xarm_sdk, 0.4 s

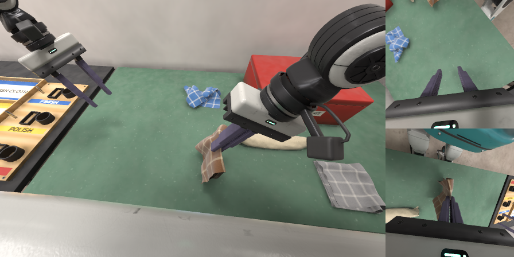R 308 -39 967, 1 40 -92, 1 92 40, 4. L 458 352 962, -1 -31 -95, -89 44 -13, 51. Base. Head 6 54. Camera 142 7 1269, 58 6 -81, 10 -99 0
right.set_servo_cartesian([308.4, -39.3, 966.5, 156.3, 0.4, 179.1])
right.set_gripper_position(24)
left.set_servo_cartesian([458.4, 351.7, 961.6, -172.3, -16.3, -118.3])
left.set_gripper_position(338)
base.move(0.0, 0.0, 0.0)
head.move(5.8, 54.4)

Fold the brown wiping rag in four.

right.set_servo_cartesian([305.4, -74.2, 955.9, 152.1, 0.0, 179.1])
right.set_gripper_position(39)
left.set_servo_cartesian([458.7, 351.9, 961.1, -172.4, -16.4, -118.2])
